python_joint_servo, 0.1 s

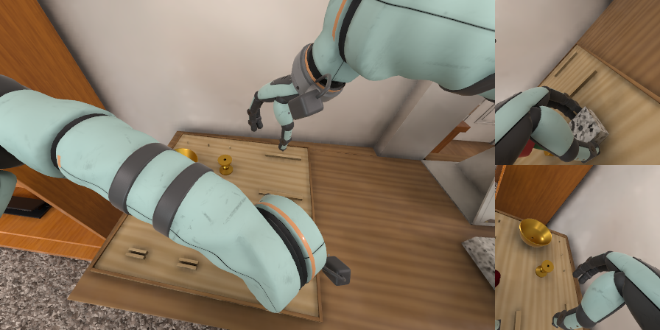R joints 123 63 -66 110 109 -84 67, 576 -39 172, 2 2 -100, 80 61 3, 54, tips 13 6 105, 20 73 105, 5 73 105. L joints 128 36 -87 125 97 -107 148, 469 -44 27, 0 0 -100, -99 11 0, 43, tips 13 -12 104, 20 -68 106, 5 -67 105. Torso joints 46. Base. Head 0 21. Camera 317 -1 372, 68 0 -74, 0 -100 0
right.servo_j([2.149, 1.094, -1.157, 1.925, 1.901, -1.467, 1.177])
right.gripper.move(0.054)
right.move_thumb(0.013, 0.006, 0.105)
right.move_index(0.020, 0.073, 0.105)
right.move_middle(0.005, 0.073, 0.105)
left.servo_j([2.237, 0.626, -1.519, 2.174, 1.700, -1.872, 2.581])
left.gripper.move(0.043)
left.move_thumb(0.013, -0.012, 0.104)
left.move_index(0.020, -0.068, 0.106)
left.move_middle(0.005, -0.067, 0.105)
torso.move(0.046)
base.move(0.000, 0.000, 0.000)
head.move(-0.001, 0.374)

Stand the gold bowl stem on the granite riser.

right.servo_j([2.108, 0.960, -1.185, 1.821, 1.796, -1.422, 1.157])
right.move_index(0.020, 0.072, 0.105)
right.move_middle(0.005, 0.072, 0.105)
left.servo_j([2.226, 0.626, -1.506, 2.174, 1.705, -1.888, 2.583])
left.gripper.move(0.039)
left.move_thumb(0.013, -0.011, 0.104)
left.move_index(0.020, -0.063, 0.106)
left.move_middle(0.005, -0.068, 0.105)
